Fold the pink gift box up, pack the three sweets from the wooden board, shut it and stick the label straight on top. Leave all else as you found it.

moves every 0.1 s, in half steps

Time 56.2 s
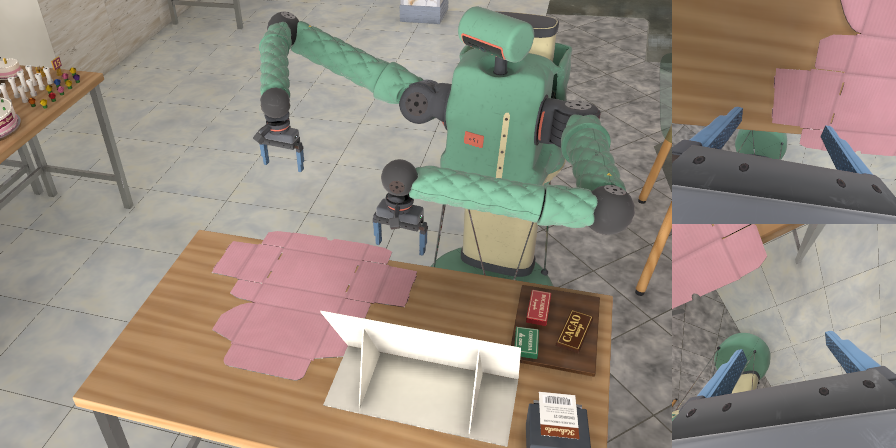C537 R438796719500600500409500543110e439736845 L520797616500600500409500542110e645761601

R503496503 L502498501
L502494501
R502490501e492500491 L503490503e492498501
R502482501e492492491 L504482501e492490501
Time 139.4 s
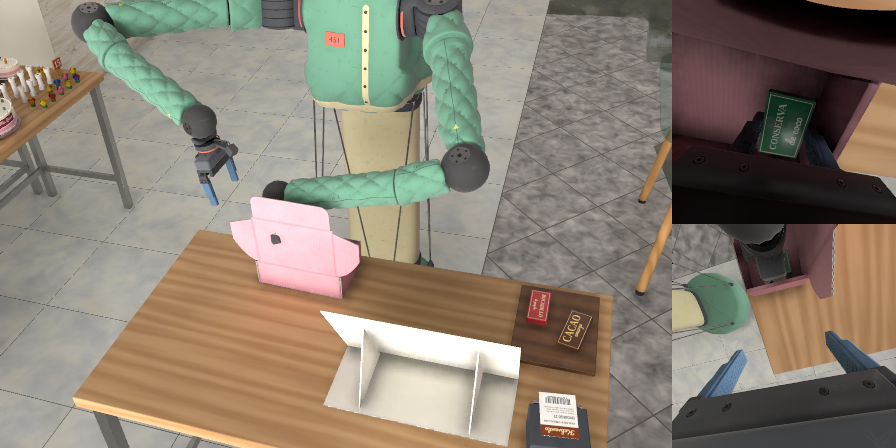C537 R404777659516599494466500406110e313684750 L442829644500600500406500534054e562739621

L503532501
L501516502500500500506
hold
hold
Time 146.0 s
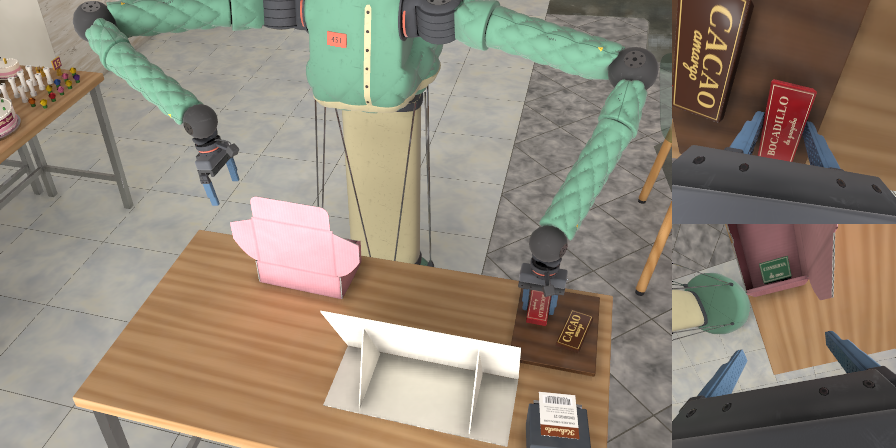C537 R404776659516599494466500406110e313684751 L607832589500600500405500532055e671707675

L501496502500500500497
hold
L499496503500500500497
hold
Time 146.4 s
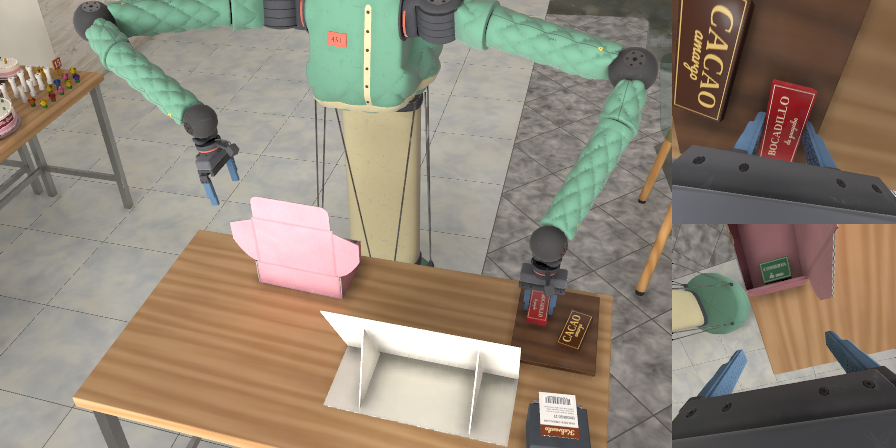C537 R404776659516599494466500406110e313684751 L607832589500600500405500532050e671707675

L499496503499500498497
hold
L499496503500500500500
L499492503
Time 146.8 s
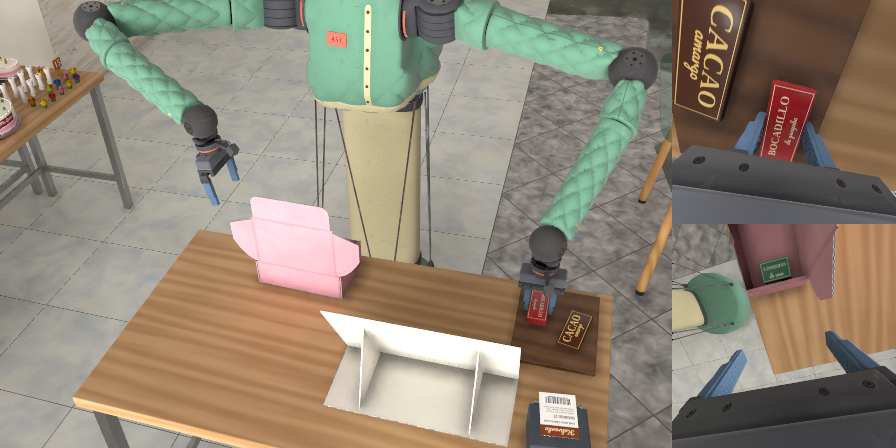C537 R404776659516599494466500406110e313684751 L607831589500600500405500532049e671707675

L499478503
L497458503
L484434508
L465420516
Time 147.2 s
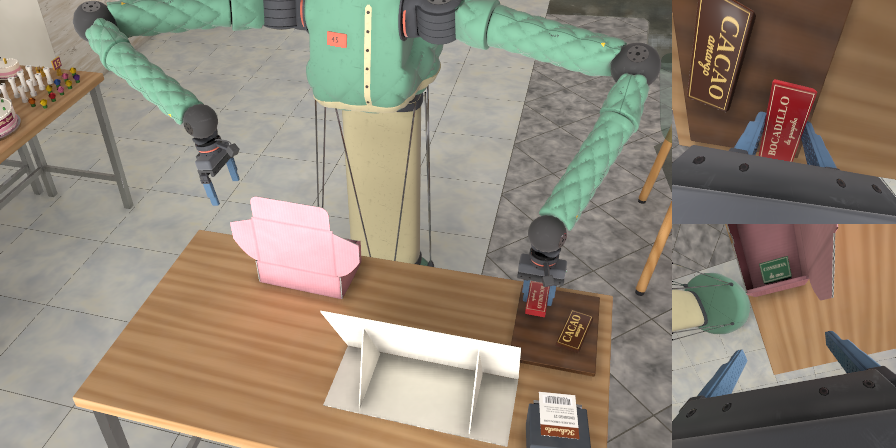C537 R404776659516599494466500406110e313684751 L606824589500600500405500532049e673706677

L430434529
L400462541
L382476545e470504455
L382480545500502500500
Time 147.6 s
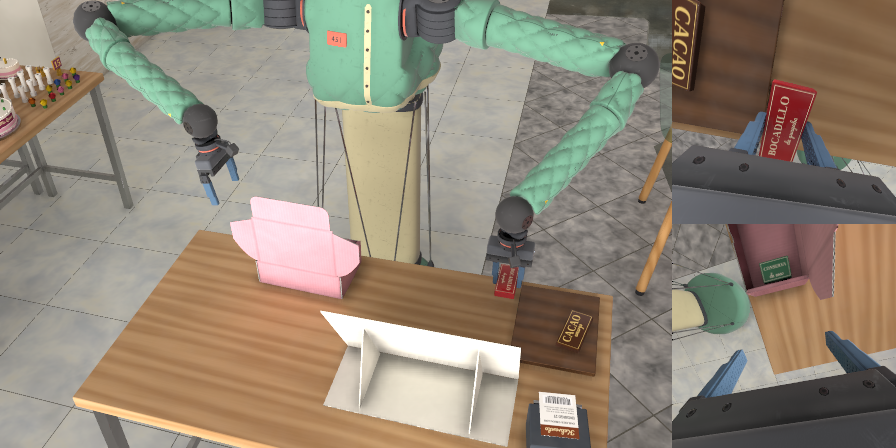C537 R404776659516599494466500406110e313684751 L587815597500600500405500532049e671705674

L382478545
L385480548
L383478549e450512438
L385478548
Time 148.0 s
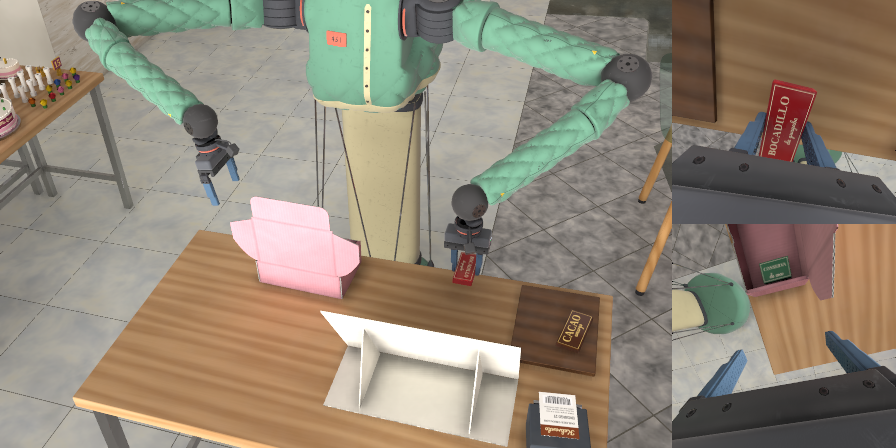C537 R404776659516599494466500406110e313684750 L559810607500600500406500533049e664707664

L387478546
L383478547
L383480547e426520429
L382482545500502500500e419520427
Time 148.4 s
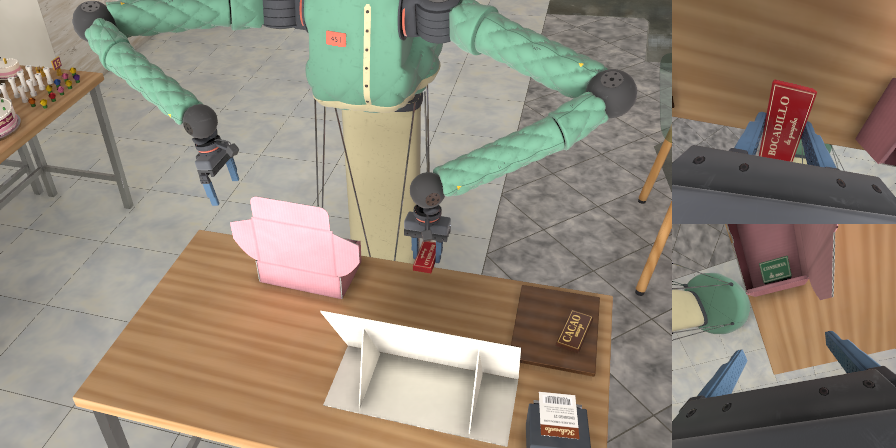C537 R404776659516599494466500406110e313684750 L535807617500600500406500533049e652710652

L381484541e411520426
L382488539e407522429
L380490533e397524431
L378494532501502502500e385526432
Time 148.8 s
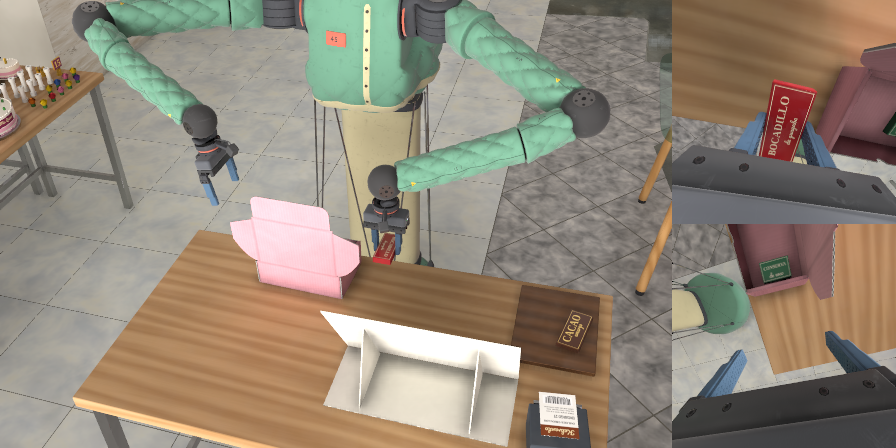C537 R404776659516599494466500406110e313684751 L509805624501600500406501534049e633715637

L379496529e385526439
L381498528e383528446
L383502530e381530453
L398510529e389528463
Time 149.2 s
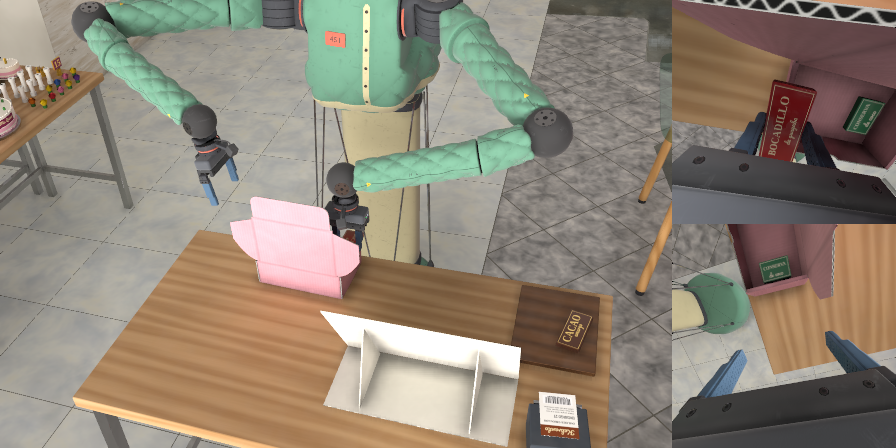C537 R404777659516599494466500406110e313684751 L484806630500600500406500534049e609720626

L423514527
L454512519
L482504510
hold
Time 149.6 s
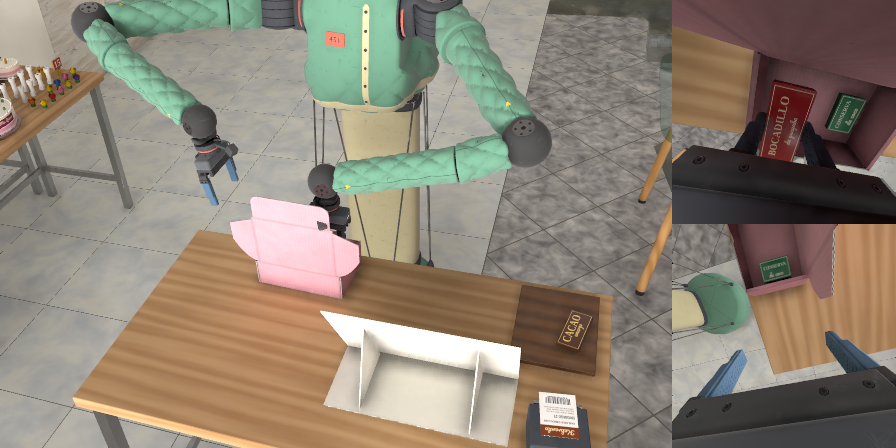C537 R404777659516599494466500406110e313684750 L474808633500600500406500534049e597724622

hold
hold
hold
hold
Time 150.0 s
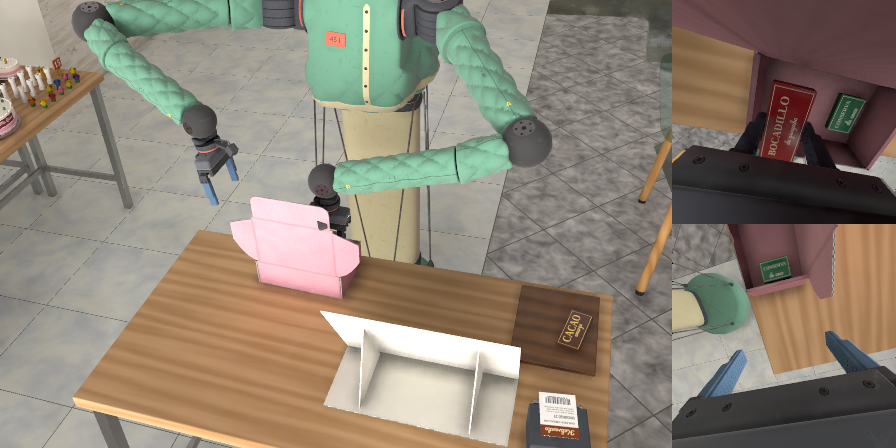C537 R404776659516599494466500406110e313684751 L474808633500600500406500534049e597724622

L503498501
L504498501
L506500500
L506498500
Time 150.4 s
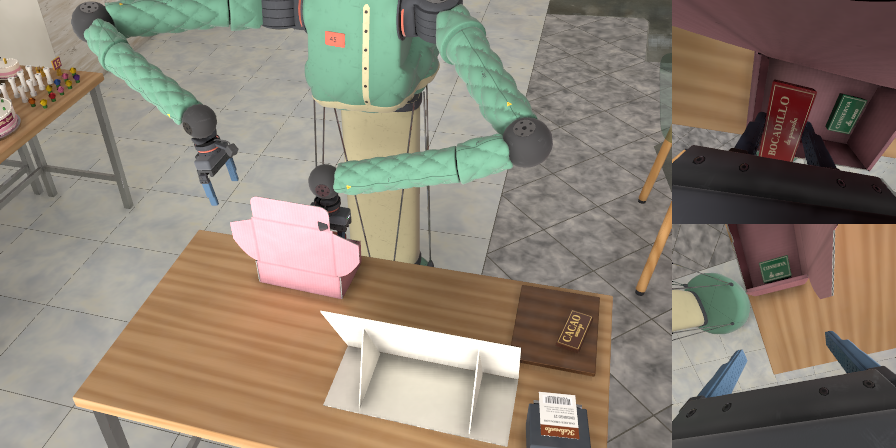C537 R404777659516599494466500406110e313684751 L475809633500600500406500534049e597724623

hold
hold
hold
L503524501
L502554499
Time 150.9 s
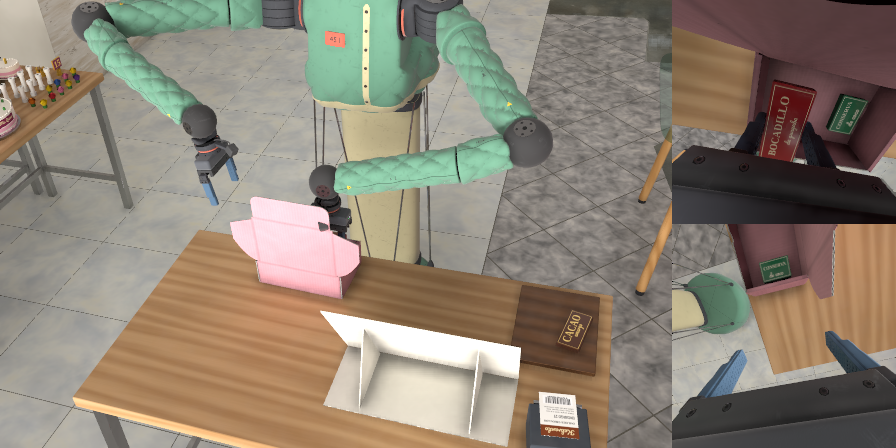C537 R404777659516599494466500406110e313684751 L475809633500600500406500534049e597725623

L502582499e481544506
L502594499e477546507
L503580501e479542507
L503556503
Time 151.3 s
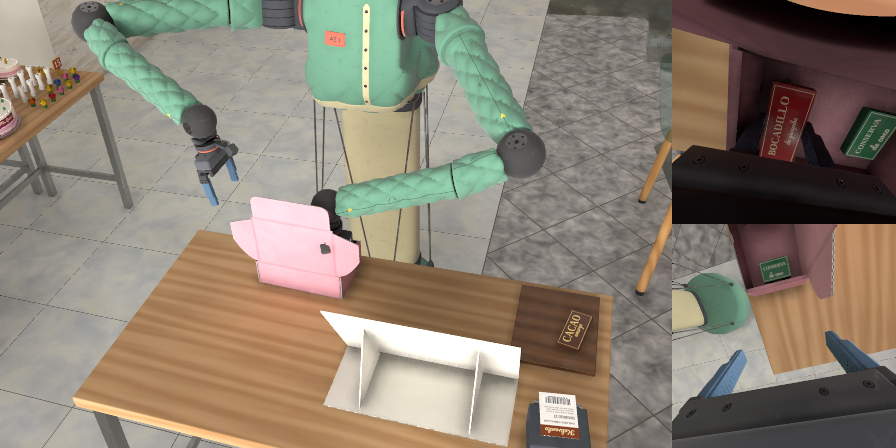C537 R404777659516599494466500406110e313684751 L475829632500600500406500534049e594733624

L503532503
L503514501500500500506
hold
L501500502
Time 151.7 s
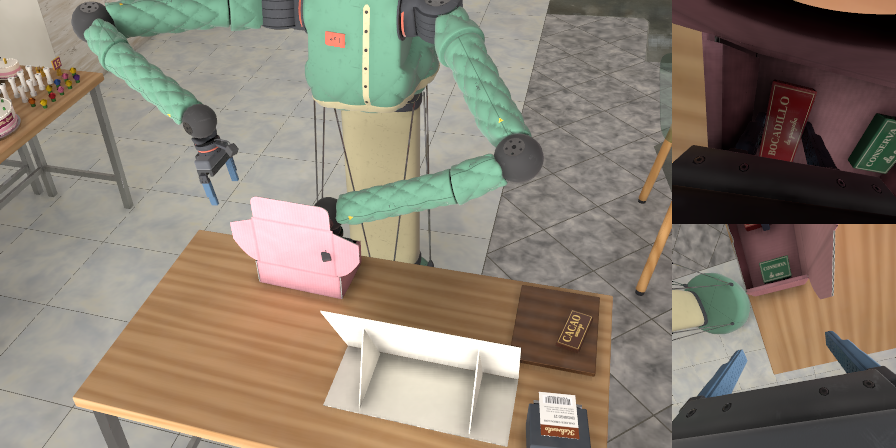C537 R404776659516599494466500406110e313684751 L475834632500600500406500534054e594736625

hold
L503494501
L503472501
L503442501
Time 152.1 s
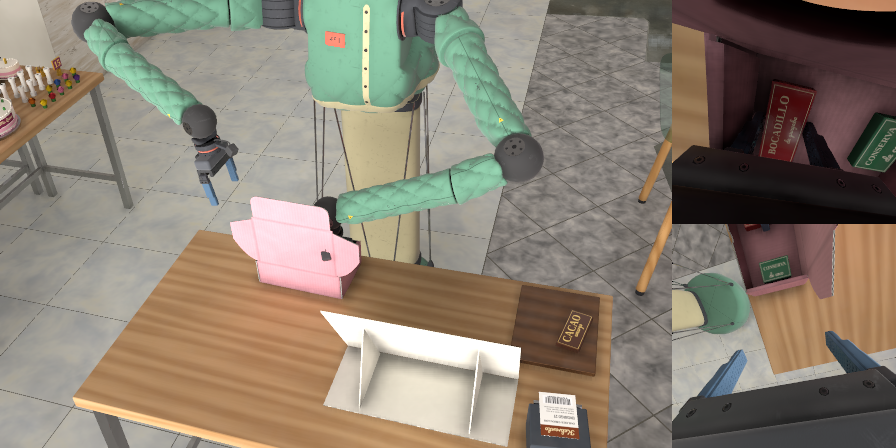C537 R404777659516599494466500406110e313684751 L475832632500600500406500534055e594735625

L502408499e504456488
L506386500e510442486
L530390494e530442494
L557408488500502500500e559446506
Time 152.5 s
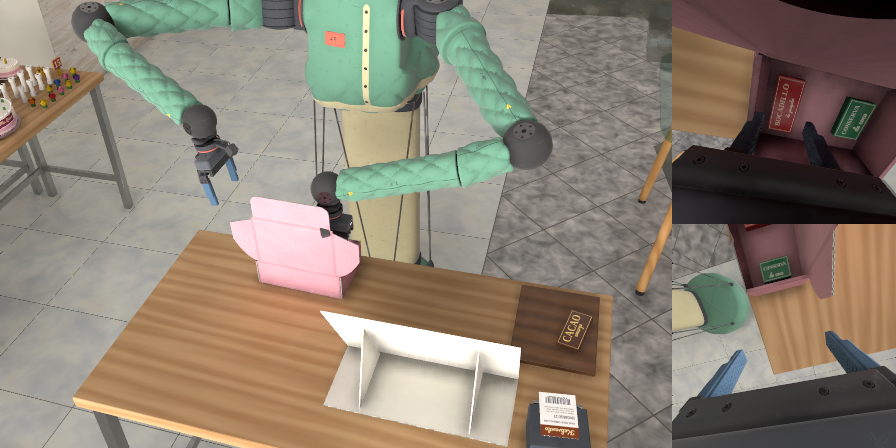C537 R404777659516599494466500406110e313684751 L477811632500600500406500534055e599724623

L589444477
L612476470500502500500
L624494468500504500500
L624496468e600476549
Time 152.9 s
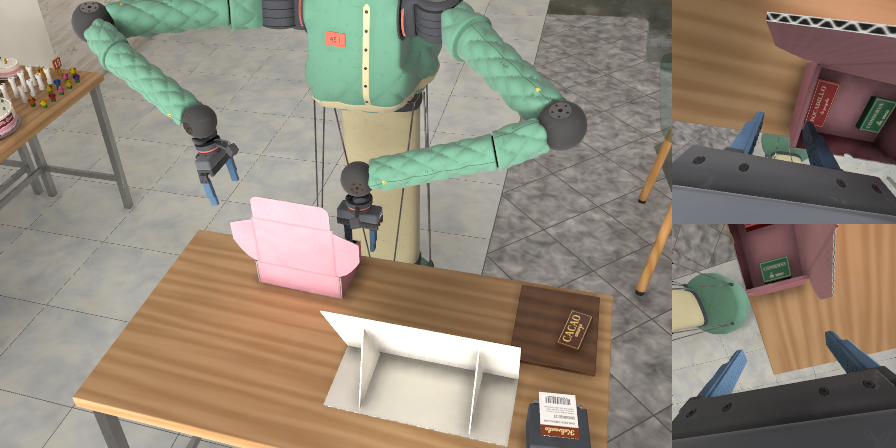C537 R404776659516599494466500406110e313684751 L499804626500600500407500537055e621717631

L620496467500502500500e592470550
L619496465500504500515
L617498459
L614500456501504497500
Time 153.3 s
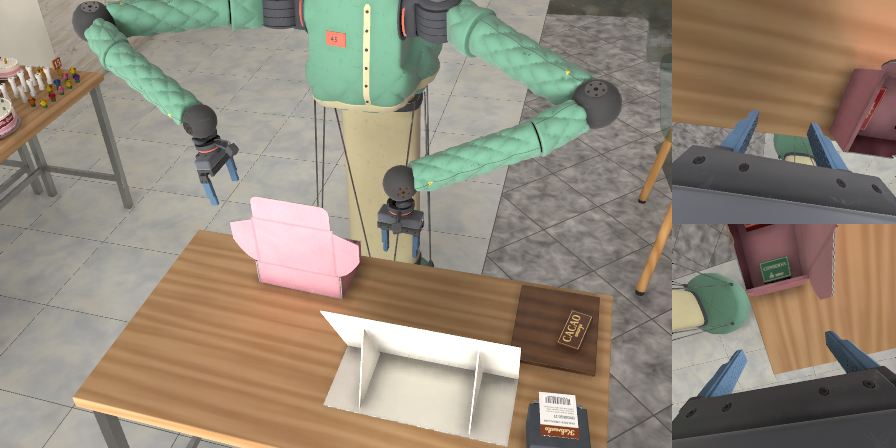C537 R404776659516599494466500406110e313684751 L521804619499600500408499539069e642711644

L617500451e566478552
L613502448500504500500
L611502447498504501500
L611504447499504498500
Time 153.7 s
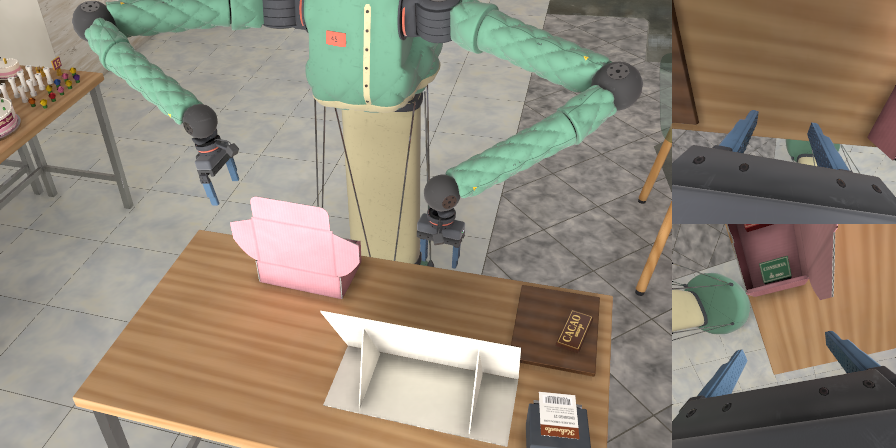C537 R404776659516599494466500406110e313684751 L548804607499600500409499542070e657707657

L612502444499504498500
L608502446500504500500e530484532
L609502447500504500500
L608500446497504499500
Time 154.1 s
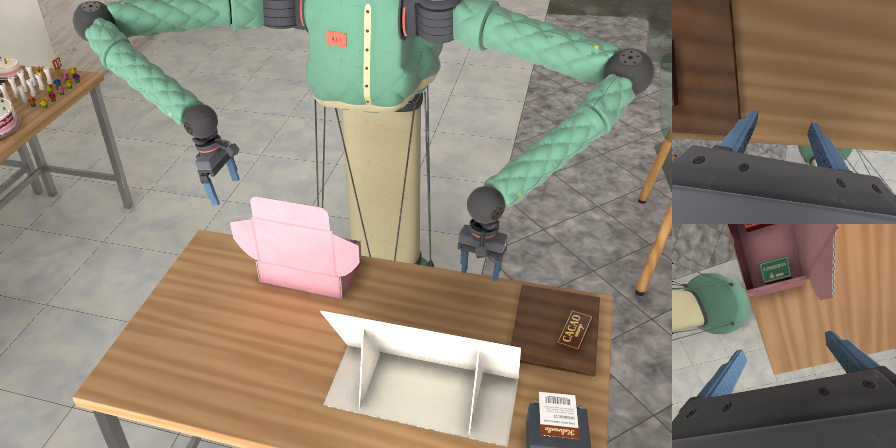C537 R404776659516599494466500406110e313684751 L569806596499600501410499544070e666704667

L609502447499504498500
L611500447499504498500
L608500446
L609502447500504500500e504496505
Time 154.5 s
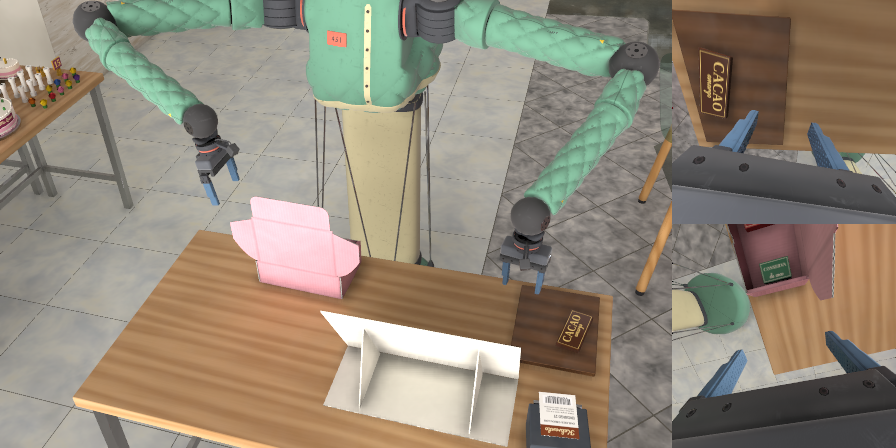C537 R404776659516599494466500406110e313684751 L596807582500600500412500547070e671703673

L608502446e500496500
L605502447497504499500e496500493
L598516453497504499500
L582530461
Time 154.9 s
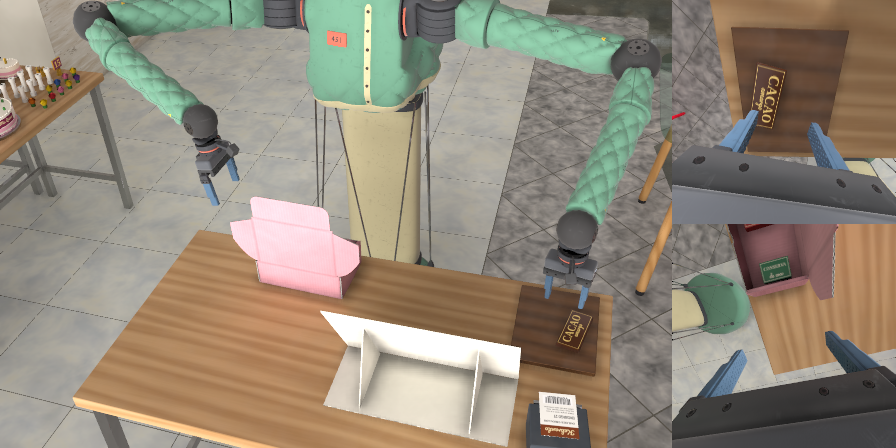C537 R404776659516599494466500406110e313684751 L619809571499600500413499550070e672702675

L548538478499502498500
L515534495
L498518501
L497504503
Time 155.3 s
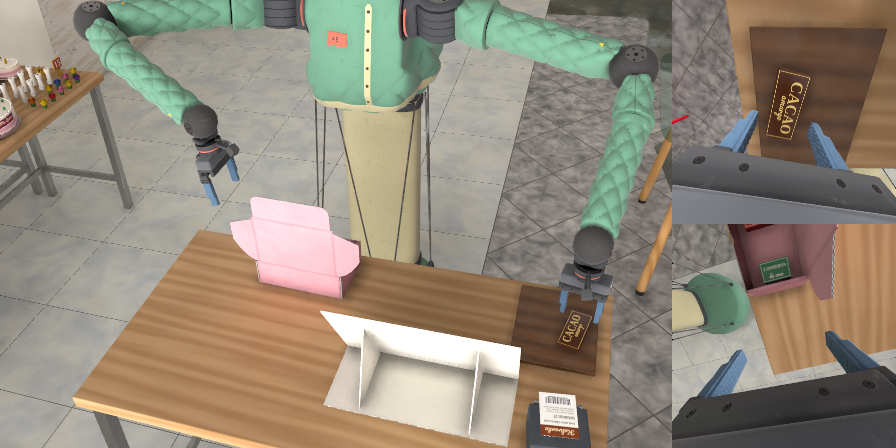C537 R404776659516599494466500406110e313684751 L625817568500600500414500550070e670705673

hold
hold
hold
hold
hold
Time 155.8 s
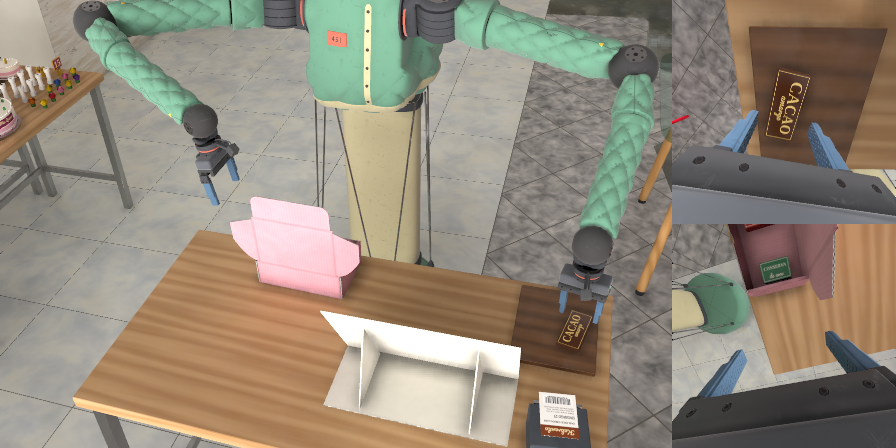C537 R404776659516599494466500406110e313684751 L625817568500600500414500550070e670705673

hold
L495494504
L495492504
hold
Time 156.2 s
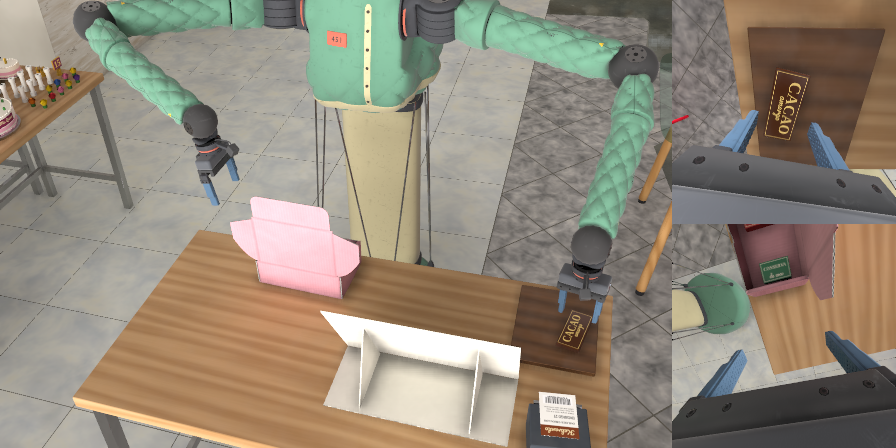C537 R404776659516599494466500406110e313684751 L625816568500600500414500550070e670705673

hold
L499498503
L499510503
L497526503
L496544501
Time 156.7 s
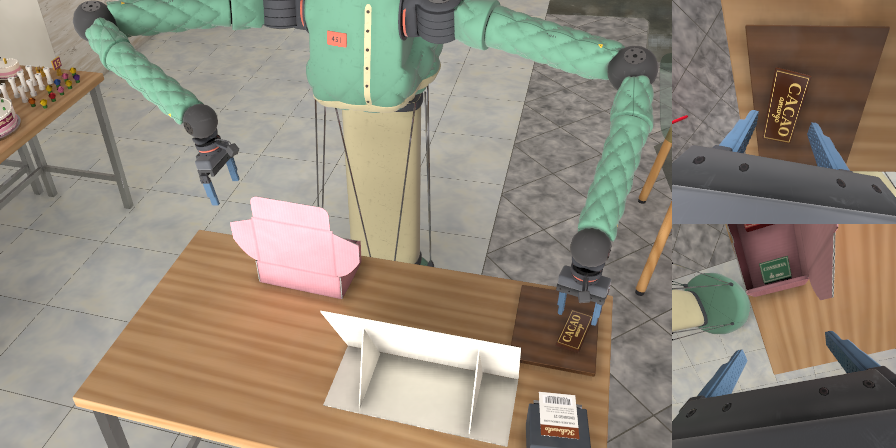C537 R404776659516599494466500406110e313684751 L625818568500600500414500550070e669706672

L498554501
L499548503
L499532503e479512475
L499516503
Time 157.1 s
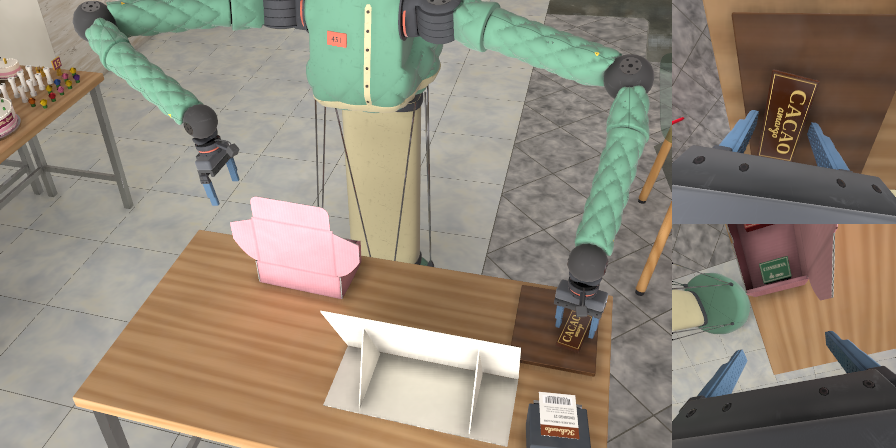C537 R404776659516599494466500406110e313684751 L625830568500600500414500550070e667709669

L499506503500500500497
L499502504
hold
L499496503500500500497
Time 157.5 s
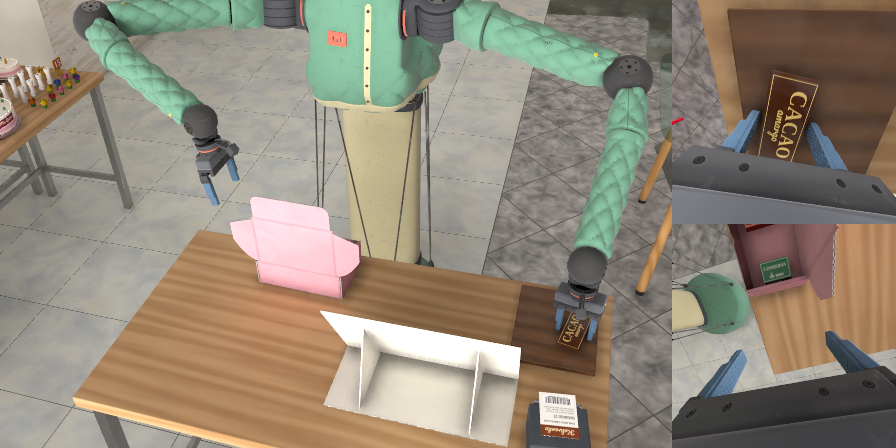C537 R404776659516599494466500406110e313684751 L624831568500600500414500550067e666709668

hold
L499496503498500501497
hold
L499496503500500500497
